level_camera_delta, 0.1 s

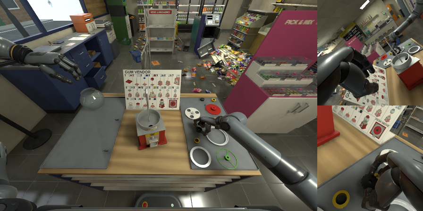R 256 592 355, -29 94 -18, -36 6 93, 18, tips 17 23 107, 26 70 109, 6 44 68, -13 42 60. L -362 243 391, 40 91 8, -89 41 -19, 23, tips 17 -27 124, 25 -66 124, 6 -67 124, -13 -40 66. Base. Head 0 46. Camera 631, 0 72 70, 100 0 0

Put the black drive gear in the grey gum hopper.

R499498501500500500498t500501499i500497499m500500500r500501499 L500500500500500500501i500500500r500500500 B500500500
